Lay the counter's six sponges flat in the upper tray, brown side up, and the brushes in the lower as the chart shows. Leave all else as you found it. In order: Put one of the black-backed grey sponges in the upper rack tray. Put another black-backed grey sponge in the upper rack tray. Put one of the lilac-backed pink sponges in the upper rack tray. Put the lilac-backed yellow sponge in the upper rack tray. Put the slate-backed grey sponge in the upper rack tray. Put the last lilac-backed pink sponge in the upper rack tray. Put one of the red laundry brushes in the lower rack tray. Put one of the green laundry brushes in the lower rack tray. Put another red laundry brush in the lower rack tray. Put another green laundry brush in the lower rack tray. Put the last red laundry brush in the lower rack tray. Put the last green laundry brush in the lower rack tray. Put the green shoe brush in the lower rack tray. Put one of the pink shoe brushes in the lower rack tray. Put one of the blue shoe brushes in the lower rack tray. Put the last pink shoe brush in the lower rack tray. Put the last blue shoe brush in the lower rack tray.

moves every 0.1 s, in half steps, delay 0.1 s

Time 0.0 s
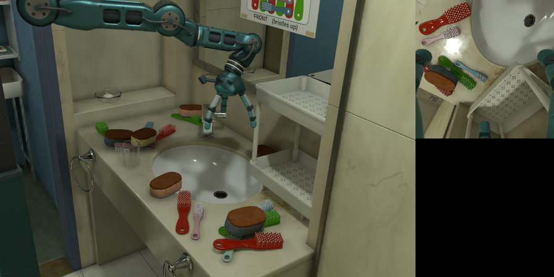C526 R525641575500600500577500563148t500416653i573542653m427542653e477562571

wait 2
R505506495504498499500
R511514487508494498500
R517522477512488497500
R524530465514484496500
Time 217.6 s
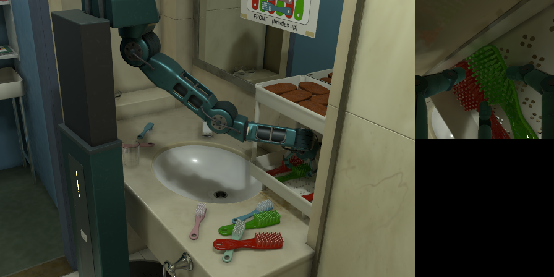C526 R594696601505590544452541422061t500462651i535520651m467519652e520642579

R491496488501502502500
R487496489t500499500m499501500
R487496491501502502500
R488496493
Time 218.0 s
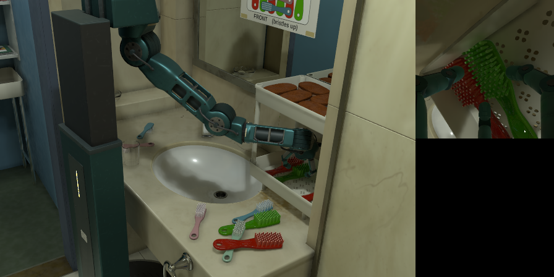C526 R593695599505590544451541423064t500460652i535520652m465520652e518644578

R488494495501500502500
R486496495
R489498497501502502500
R492498500
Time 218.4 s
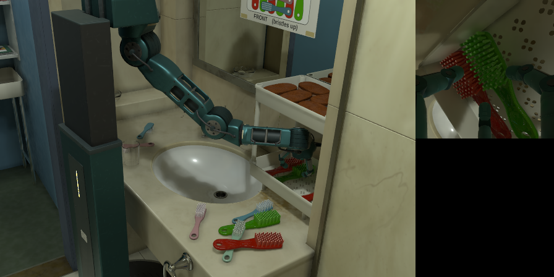C526 R590694598504590544450540423065t500459652i535520652m465520652e516646578

R491498505500502500500
R490500509
R490500515
R490500517
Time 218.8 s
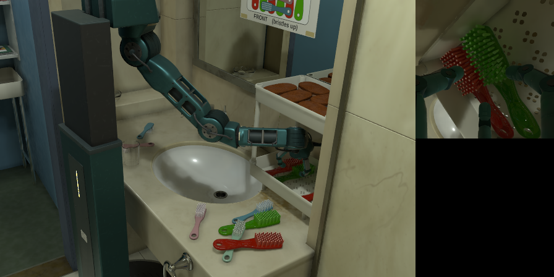C526 R588694598505590544449540424065t500459652i535520652m465520652e513649579

R492500515
R494498510
R497494503
R499484496506500498500
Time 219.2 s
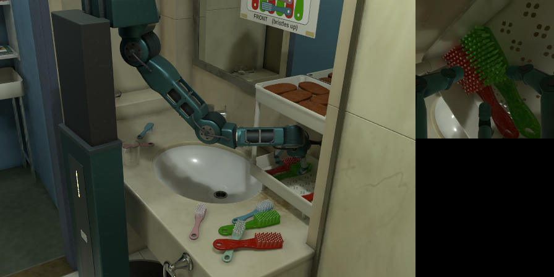C526 R586693601505590544449540424065t500459652i535520652m465520652e511652581

R498474492512500497500
R495468489517500495500
R494472491515500494500
hold
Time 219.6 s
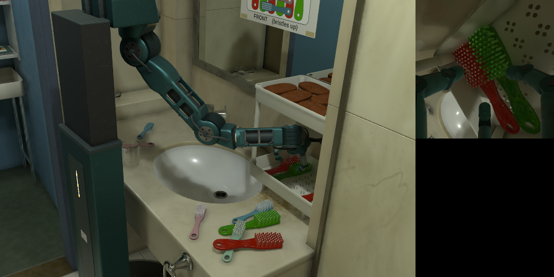C526 R586688600507586551450547427065t500459652i535520652m465520652e510652579

hold
R500500500
hold
R496498485502502499500
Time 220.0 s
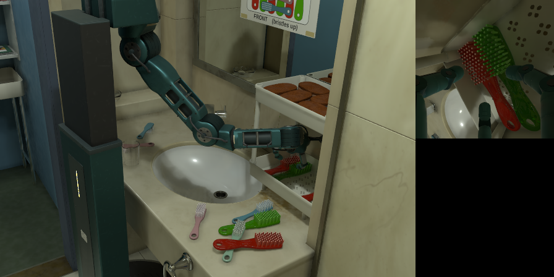C526 R585687600508584554451550429065t500459652i535520652m465520652e510652578

R486494462503504497500
R474488434503508495500
R466484412502514493500
R460482399502516491500
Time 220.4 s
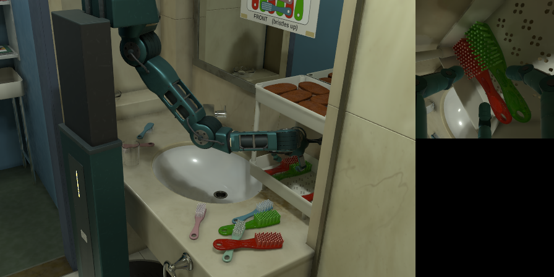C526 R582685592512583554449552431065t500459652i535520652m465520652e506654574

R460480397500516492500
R462482405498516492500
R464488414497518495500
R468492420495518497500
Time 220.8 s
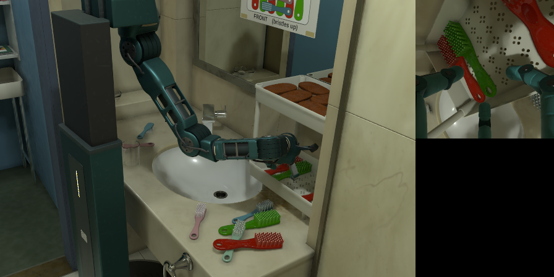C526 R574681570524582552445556438065t500459652i535520652m465520652e498657566

R470496419496520499500
R467502409497524503500
R462504398497530505500
R460506389496534507500
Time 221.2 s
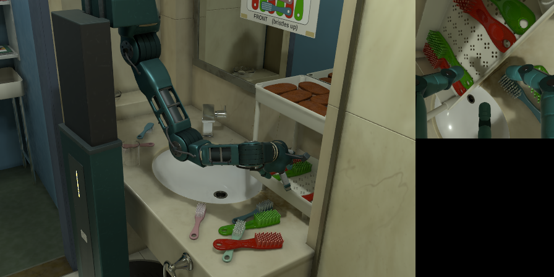C526 R567680551532583546436555446065t500459652i535520652m465520652e491658560

R459508387496536509500
R459506387494536510500
R457506387492538510500
R458506391492538510500
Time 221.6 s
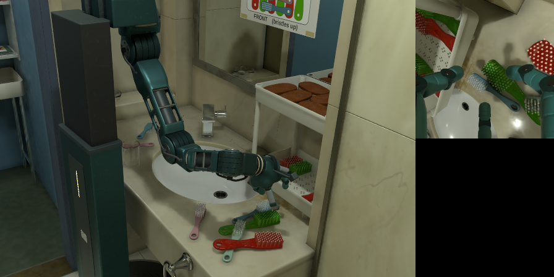C526 R558682527538586534421549464065t500459652i535520652m465520652e485657553

R463506400492536510500
R469504417494530510500
R476504440496522507500
R486502464495514503500
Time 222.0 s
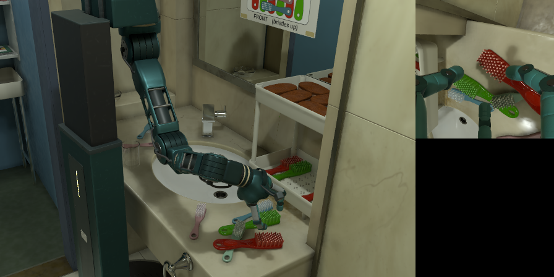C526 R550683505538590520410542484065t500459652i535520652m465520652e481654546

R494500487
hold
hold
hold
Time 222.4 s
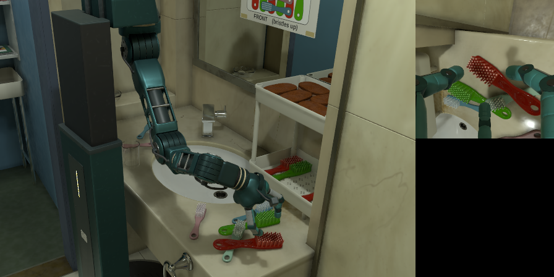C526 R548683500538591516409540489065t500459652i535520652m465520652e480653545

R495512514497502497500
R489526530494502493500
R485538543491504490500
R486546547491506490500
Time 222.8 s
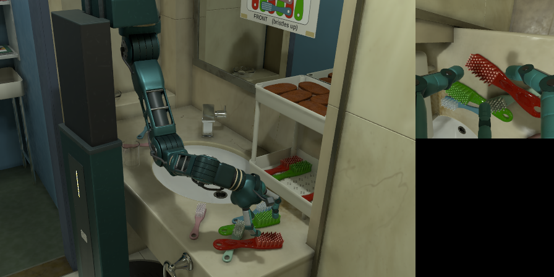C526 R547687504541590513410543489065t500459652i535520652m465520652e478658549

R496554540492504492500
R509556527494502493500
R518552514
R521546507
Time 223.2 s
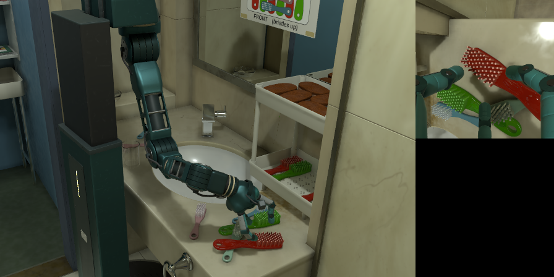C526 R547699511547588507412547489065t500459652i535520652m465520652e473666561

R519538503
R515530502
R509516502
hold
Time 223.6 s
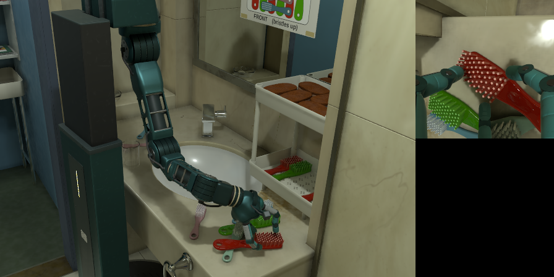C526 R551706512546588507412547489065t500459652i535520652m465520652e474666562

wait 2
Rt500505500i495497500m505497500
Rt500510500i490494500m509495500
Rt500511500i490494500m510494500
Rt500502500i499499500m501499500
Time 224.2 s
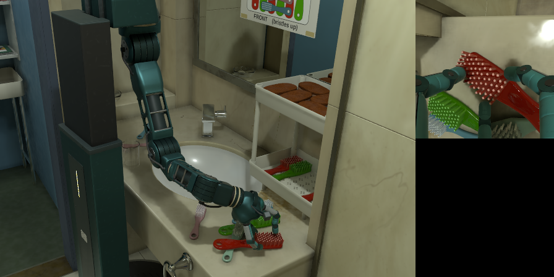C526 R551706512547588507412547489056t500464652i531518652m469518652e474666562

Rt500504499i494497498m506496498
Rt500508498i489493496m511493496
Rt500514496i482490493m517490493
hold
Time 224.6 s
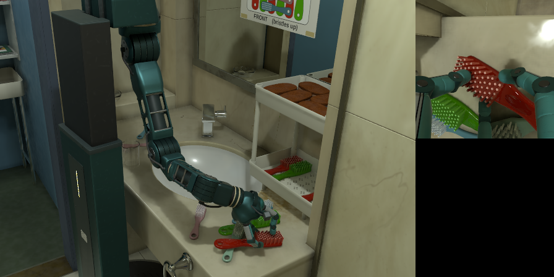C526 R551706512547588507412547489042t500472651i526515652m474515652e474666562

Rt500505498
hold
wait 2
R500492500
R500478500
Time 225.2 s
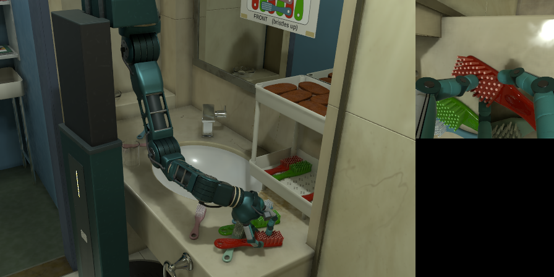C526 R551706512547588507412547489035t500482648i525514652m474515652e474666562

R500462500
R501448502
R509438516501496496500
R524430543503492489500
